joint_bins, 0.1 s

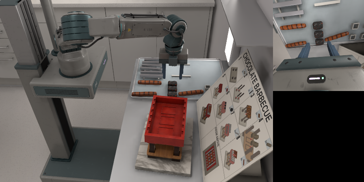R joints -114 -59 -97 105 -61 76 -56, 533 -127 977, 0 0 -100, 100 -2 0, 57. Torso joints 522. Base. Camera 521 -1031 1637, -12 76 -63, 99 12 -5

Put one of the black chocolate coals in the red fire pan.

126 126 125 130 125 125 131 131 128 128 128 128
